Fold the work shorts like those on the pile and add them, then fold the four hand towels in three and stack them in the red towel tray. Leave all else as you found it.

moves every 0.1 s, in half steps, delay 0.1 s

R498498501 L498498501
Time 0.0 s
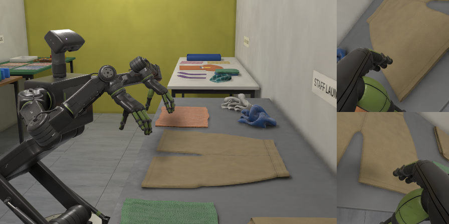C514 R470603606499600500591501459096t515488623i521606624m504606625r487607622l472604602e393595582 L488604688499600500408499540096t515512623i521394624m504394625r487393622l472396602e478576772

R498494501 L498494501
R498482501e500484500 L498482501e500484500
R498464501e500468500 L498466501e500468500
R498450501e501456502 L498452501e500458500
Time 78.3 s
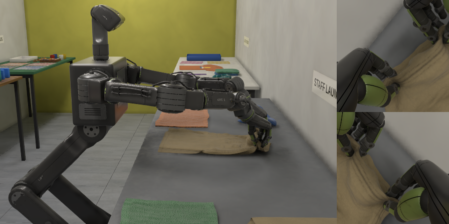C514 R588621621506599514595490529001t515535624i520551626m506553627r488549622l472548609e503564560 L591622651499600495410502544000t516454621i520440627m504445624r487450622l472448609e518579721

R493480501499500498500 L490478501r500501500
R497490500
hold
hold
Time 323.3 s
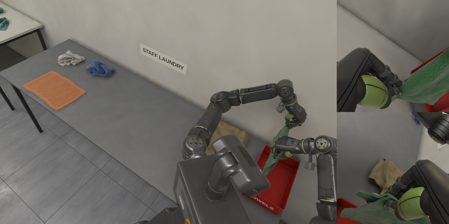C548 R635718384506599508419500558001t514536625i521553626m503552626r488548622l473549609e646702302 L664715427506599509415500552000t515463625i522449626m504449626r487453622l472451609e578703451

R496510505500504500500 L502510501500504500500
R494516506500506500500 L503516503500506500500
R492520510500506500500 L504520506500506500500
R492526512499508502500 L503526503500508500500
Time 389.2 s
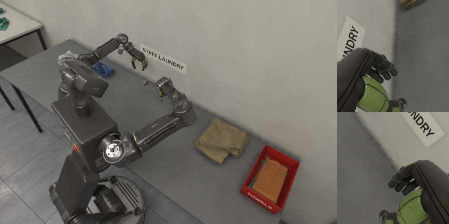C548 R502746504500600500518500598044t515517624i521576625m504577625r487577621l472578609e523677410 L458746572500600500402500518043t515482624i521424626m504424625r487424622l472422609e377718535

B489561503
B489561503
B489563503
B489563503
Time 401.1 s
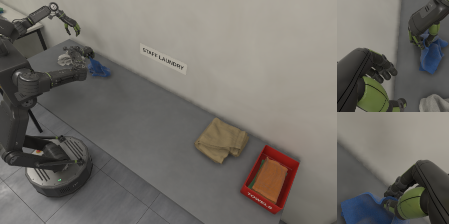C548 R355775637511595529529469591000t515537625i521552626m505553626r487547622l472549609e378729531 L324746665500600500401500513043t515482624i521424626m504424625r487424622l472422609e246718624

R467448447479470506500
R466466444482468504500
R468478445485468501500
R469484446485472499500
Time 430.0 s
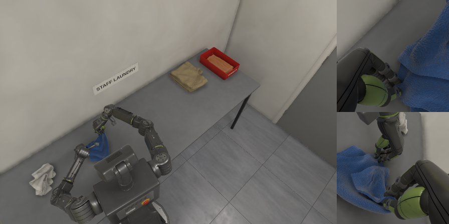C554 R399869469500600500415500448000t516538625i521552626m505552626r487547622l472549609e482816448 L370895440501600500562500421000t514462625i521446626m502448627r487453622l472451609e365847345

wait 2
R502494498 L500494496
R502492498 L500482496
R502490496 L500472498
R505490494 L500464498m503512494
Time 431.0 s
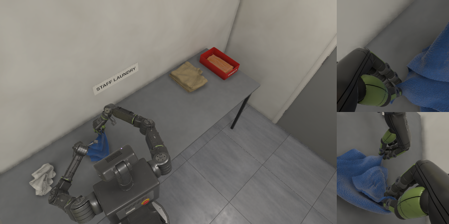C554 R400866468500600500414500449000t516538625i521552626m505552626r487547622l472549609e486816450 L370883439500600500561500420000t515462625i521446626m503448627r487453622l472451609e362843346

R515474465500514500500 L497440490500516500500
R521470450500516500500e553490515 L493434485500518500500
R526466434500518500500 L490426477500522500500
R529460426500520500500 L487422473500524502500e464460482
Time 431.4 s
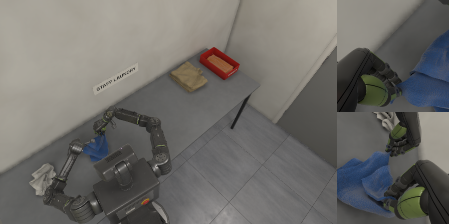C554 R403861460499600501409500458000t516538625i521552626m506552626r487547622l472549609e494815452 L368872437500600500551500414000t515462625i521446626m503449627r487453622l472451609e358840345

R526458422498520500500 L487418471500524502500e462456480
R522458420498522500500 L485414466500524500500
R516456417498524500500 L486412462500526500500
R510454417498524500500 L486410458498528500500
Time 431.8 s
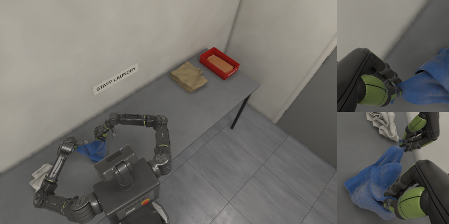C554 R408852443499600501404499474000t516538625i521552626m506552626r487547622l472549609e505811454 L365854431499600500534500406000t515462625i521446626m503449627r487453622l472451609e350831339

R506456414498524498500 L484410454498530500500
R502456412498524498500 L485410450500530498500t504464482
R501456410498524500500 L485410446500530498500
R498456411500522500500 L483414446498528500500
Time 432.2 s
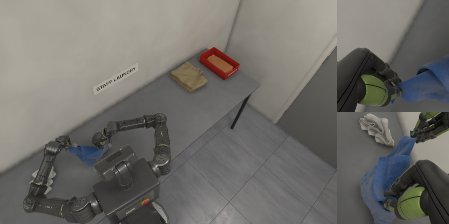C554 R409841422499600501400499493000t515538625i521552626m506552626r487547622l472549609e501806455 L361832419500600500510500400000t515462625i521446626m503449627r487453622l472451609e343819331

R496458413500522500500 L485416448500528500500
R496460417498522500500 L485422450500526500500
R495462423498522498500 L486426454498524500500
R495466427498522498500 L486430458498522500500
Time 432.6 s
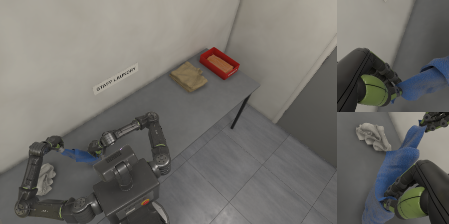C554 R407832404500600501401500510000t515538625i521552626m506552626r487547622l472549609e487801453 L357815408500600500490500401000t515462625i521446626m503449627r487453622l472451609e340811326

R494470433500520500500 L487438463500518500500
R494472437500518500500 L489444465500516500500
R495474443500516500500 L491448467500516500500
R495476449500516500500 L491454471498514500500
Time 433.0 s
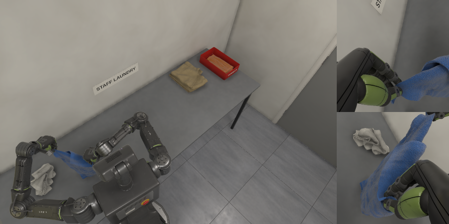C554 R405826391500600501403500524000t515538625i521552626m506552626r487547622l472549609e471795447 L353803401500600500476500403000t515461625i521446626m503449627r487453622l472451609e338805324

R494480455500514500500e452470473 L492460475498512500500
R496484461498512500500e462462474 L494464477500510500500
R497484466500510500500e470452475 L494468479500508500500e497476488
R497486468500508500500e476446476 L496472482500508500500e497472486
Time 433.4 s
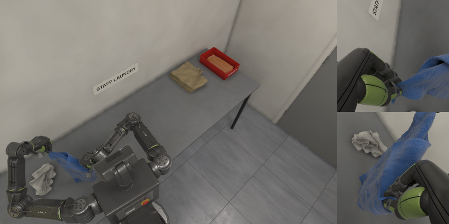C554 R403822382499600501406499533000t515538625i521552626m506553626r487547622l472549609e462786441 L351795396500600500469500405000t516461625i521446626m503449627r487453622l472451609e338800323

R497488470500508500500e480454478 L496476484500508502500e499480488
R498488476500506500500e482464478 L497476486500506500500
R501494486 L499486492500504500500
hold
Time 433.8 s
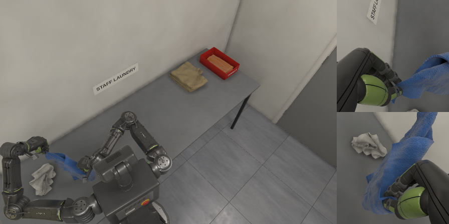C554 R402820377499600501407499537000t515538625i521552626m506553626r487547622l472549609e459778437 L350791393500600500464500407000t516461625i521445626m503449627r487453622l472451609e337797322

hold
L504496500
R504500498500502500500
hold
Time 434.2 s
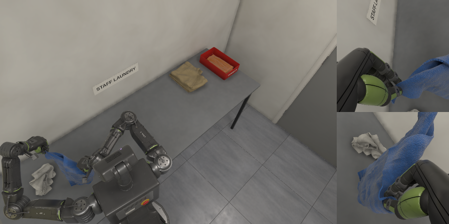C554 R402821377499600501407499537000t515538625i521552626m506553626r487547622l472549609e459778437 L350791393500600500464500407000t516461625i521445626m503449627r487453622l472451609e337797322

hold
hold
hold
hold
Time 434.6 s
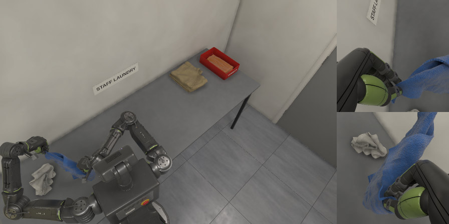C554 R402821377499600501407499538000t515538625i521552626m506553626r487547622l472549609e458778437 L350791393500600500464500407000t516461625i522445626m503449627r487453622l472451609e337797322

hold
hold
hold
hold
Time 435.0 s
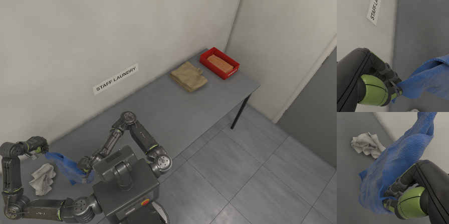C554 R402821377499600501407499538000t515538625i521552626m506553626r487547622l472549609e458778437 L350791393500600500464500407000t516461625i521445626m503449627r487453622l472451609e337797322

hold
hold
hold
hold
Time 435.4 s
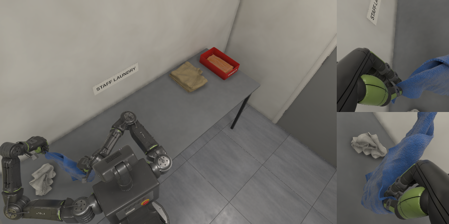C554 R402821377499600501407499538000t515538625i521552626m506553626r487547622l472549609e458778437 L350791393500600500464500407000t516461625i521445626m503449627r487453622l472451609e337797322

hold
hold
hold
hold
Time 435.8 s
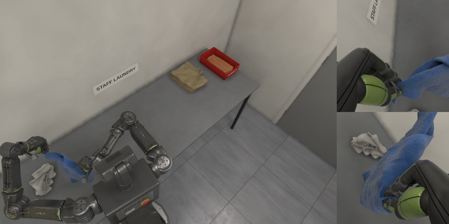C554 R402821377499600501407499538000t515538625i521552626m506553626r487547622l472549609e458778437 L350791393500600500464500407000t516461625i521445626m503449627r487453622l472451609e337797322

hold
hold
hold
hold
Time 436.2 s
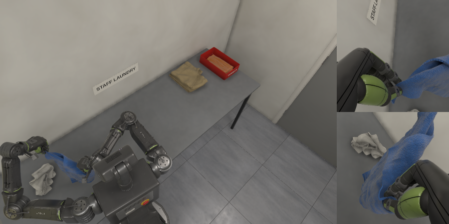C554 R402821377499600501407499538000t515538625i521552626m506553626r487547622l472549609e458778437 L350791393500600500464500407000t516461625i521445626m503449627r487453622l472451609e337797322

hold
hold
hold
hold
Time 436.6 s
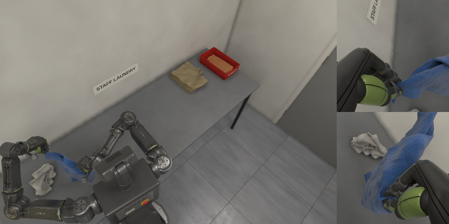C554 R402821377499600501407499538000t515538625i521552626m506553626r487547622l472549609e458778437 L350791393500600500464500407000t516461625i521445626m503449627r487453622l472451609e337797322

hold
hold
hold
hold
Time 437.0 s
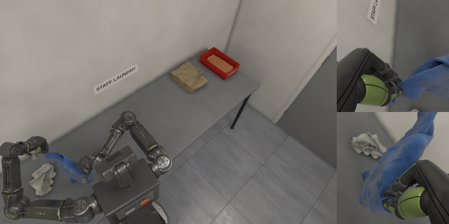C554 R402821377499600501407499538000t515538625i521552626m506553626r487547622l472549609e458778437 L350791393500600500464500407000t516461625i521445626m503449627r487453622l472451609e337797322

hold
hold
hold
hold
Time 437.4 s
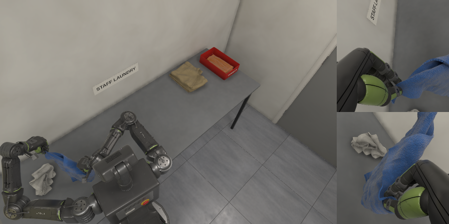C554 R402821377499600501407499538000t515538625i521552626m506553626r487547622l472549609e458778437 L350791393500600500464500407000t516461625i521445626m503449627r487453622l472451609e337797322

hold
hold
hold
hold
hold
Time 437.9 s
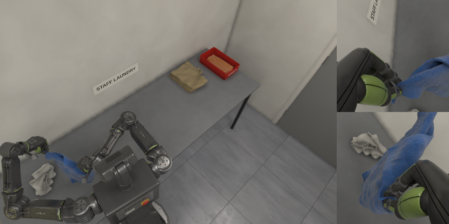C554 R402821377499600501407499538000t515538625i521552626m506553626r487547622l472549609e458778437 L350791393500600500464500407000t516461625i522445626m503449627r487453622l472451609e337797322

B501497499
B502491498
B504483497
R510498505498500500500 B507474495
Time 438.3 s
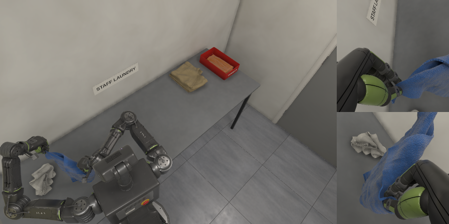C554 R403821378500600501408499538000t515538625i521552626m506553626r487547622l472549609e462778440 L351791394500600500464500407000t516461625i521445626m503449627r487453622l472451609e340797325

B509466492
B511459491
B512453490
B514447488
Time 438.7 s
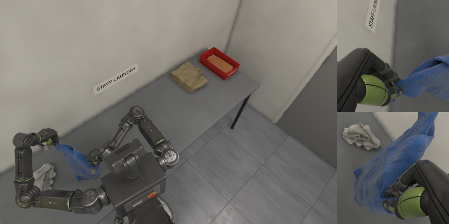C554 R416821393500600500408500540000t515538625i521552626m506553626r487547622l472549609e477778453 L364791410500600500461500408000t516461625i522445626m503449627r487453622l472451609e352797342

B515442487
B516438486
B516436486
B516433485
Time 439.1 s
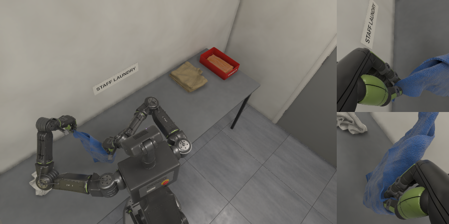C554 R436821414500600500410500544000t515538625i521552626m506553626r487547622l472549609e500778473 L385791433500600500458500409000t516461625i522445627m503449627r487453622l472451609e371797367

B517432486
B517432485
B517433485
B516436486
